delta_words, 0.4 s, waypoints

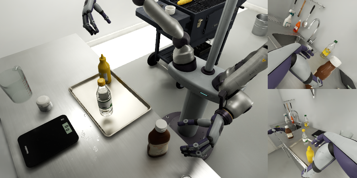R -165 491 921, 54 79 -30, -49 0 -87, 96, tips 17 -5 137, 28 108 138, 5 107 138, -17 108 134. L 172 626 368, -94 35 5, 6 0 100, 88, tips 17 1 137, 27 -103 138, 6 -104 138, -17 -105 134. Camera 768, -1 72 70, 100 1 0

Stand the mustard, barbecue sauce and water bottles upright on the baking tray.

R right 0 open 1t500499500i500500500m500500500r500500500 L left 48 down 18 away 5 tipaway 0 close 14t500493500i500508500m500509500r500509500
